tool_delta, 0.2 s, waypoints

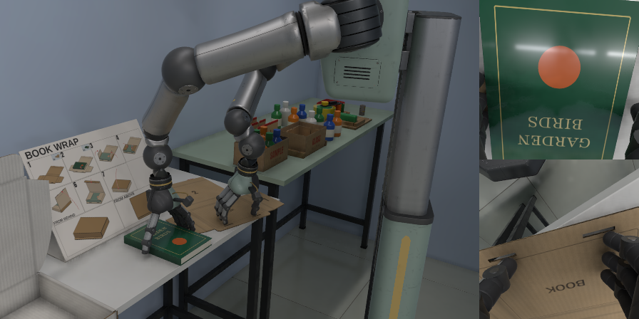R 26 681 1426, -12 98 14, -88 -4 -47, 91, tips 0 -55 145, 23 54 147, 0 54 147, -23 54 147. L -168 683 1257, 11 99 -7, -54 0 -84, 126, tips 0 86 139, 23 -82 142, 0 -82 142, -23 -83 142. Base. Camera 704, 1 34 94, 100 -4 0

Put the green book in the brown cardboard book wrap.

R501500503501499501499t500502500i500501500m500500500r500500500 L500500500t500487506i500512505m500510504r500508504 B500500500
